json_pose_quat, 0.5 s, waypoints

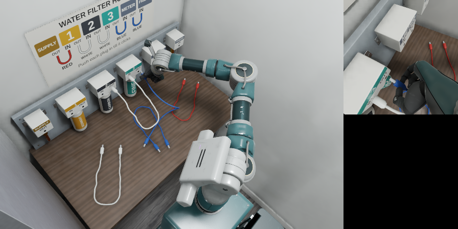R 650 -304 958, 41 51 -76, 13 -85 -50, 2, tips 20 34 106, 19 57 108, 6 45 63, -10 43 55, -22 42 51. Base. Camera 29 258 1916, 34 -45 -83, -71 -70 9
{"arm": {"position": [0.650, -0.304, 0.958], "rotation": [0.270, -0.938, -0.008, -0.218], "gripper": 0.002, "thumb": [0.020, 0.034, 0.106], "index": [0.019, 0.057, 0.108], "middle": [0.006, 0.045, 0.063], "ring": [-0.010, 0.043, 0.055], "little": [-0.022, 0.042, 0.051]}, "base": [0.000, 0.000, 0.000]}

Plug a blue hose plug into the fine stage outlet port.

{"arm": {"position": [0.649, -0.303, 0.957], "rotation": [0.271, -0.938, -0.010, -0.217], "gripper": 0.000, "thumb": [0.020, 0.041, 0.103], "index": [0.020, 0.049, 0.102], "middle": [0.006, 0.045, 0.062], "ring": [-0.010, 0.044, 0.055], "little": [-0.022, 0.042, 0.050]}}
